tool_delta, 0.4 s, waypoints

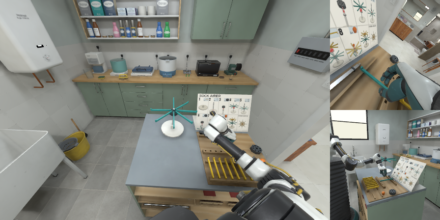R 386 600 468, 1 100 9, 100 -1 7, 17, tips 15 31 125, 24 63 126, 7 62 125, -10 40 66, -22 39 59. Base. Camera 692, 0 60 80, 100 0 0

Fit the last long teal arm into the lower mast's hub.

R476520536500501514499t500500500i500501499m500500500r500500499l500500500 B500500500
